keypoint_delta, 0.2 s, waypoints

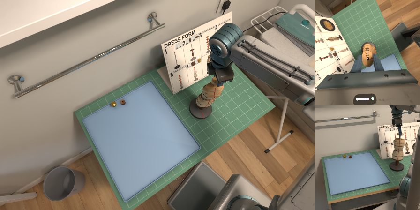R 242 582 351, 24 97 5, 17 0 -99, 31. Camera 893, 1 92 38, 100 -1 0

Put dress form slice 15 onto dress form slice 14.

R500514500501501490498501510
